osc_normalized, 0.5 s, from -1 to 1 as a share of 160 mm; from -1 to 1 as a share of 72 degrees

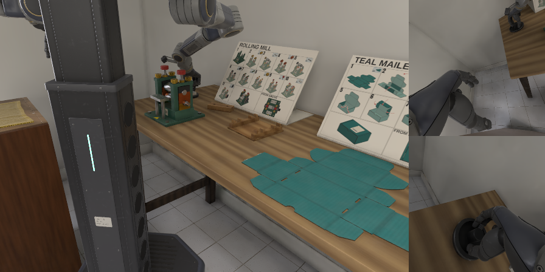R 645 -108 24, 0 0 -100, 97 -26 0, 38, tips 15 20 125, 24 73 125, 6 73 126, -10 40 66, -22 39 59. L 373 376 242, 0 0 -100, -94 34 0, 84, tips 15 3 124, 24 -96 126, 7 -96 125, -10 -40 66, -22 -40 59. Base. Camera -750 -331 411, 91 10 -41, 11 -99 0

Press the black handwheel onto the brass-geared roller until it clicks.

[0.000, 0.000, 0.000, 0.000, 0.000, 0.000, 0.55, -0.001, 0.051, -0.002, 0.000, -0.052, 0.000, 0.000, -0.063, 0.000, 0.000, 0.000, 0.000, 0.000, 0.000, 0.000, 0.000, 0.000, 0.000, 0.000, 0.000, 0.000, -0.74, 0.000, 0.000, 0.000, 0.000, 0.000, 0.000, 0.000, 0.000, 0.000, 0.000, 0.000, 0.000, 0.000, 0.000, 0.000, 0.000, 0.000, 0.000]
